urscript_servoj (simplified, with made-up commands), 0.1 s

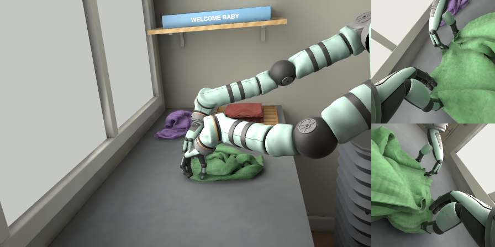R joints 69 11 -20 21 81 -65 -41, 659 -88 795, 1 0 -100, 53 85 0, 30, tips 13 18 105, 18 61 105, 3 61 105. L joints 58 22 -48 61 57 -60 35, 630 67 794, -1 0 -100, -90 43 1, 31, tips 13 -18 104, 18 -62 105, 3 -61 105. Torso joints 251. Base. Camera 438 987 1290, 21 -92 -32, -98 -19 -9
right: servoj([1.2013, 0.1934, -0.3411, 0.3722, 1.4055, -1.1294, -0.7134])
right: rq_move(159)
right: set_thumb([0.013, 0.018, 0.105])
right: set_index([0.018, 0.061, 0.105])
right: set_middle([0.003, 0.061, 0.105])
left: servoj([1.0183, 0.3882, -0.8362, 1.0667, 0.9884, -1.0430, 0.6098])
left: rq_move(155)
left: set_thumb([0.013, -0.018, 0.104])
left: set_index([0.018, -0.062, 0.105])
left: set_middle([0.003, -0.061, 0.105])
set_torso([0.251])
set_base([0.000, 0.000, 0.0000])

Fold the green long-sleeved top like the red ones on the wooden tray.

right: servoj([1.2392, 0.1746, -0.3279, 0.2743, 1.4172, -1.0970, -0.7811])
right: rq_move(160)
right: set_thumb([0.013, 0.018, 0.104])
right: set_index([0.018, 0.060, 0.105])
right: set_middle([0.003, 0.060, 0.105])
left: servoj([1.0196, 0.3814, -0.8378, 1.0472, 0.9869, -1.0295, 0.5976])
left: rq_move(154)
left: set_thumb([0.013, -0.017, 0.104])
left: set_index([0.018, -0.061, 0.105])
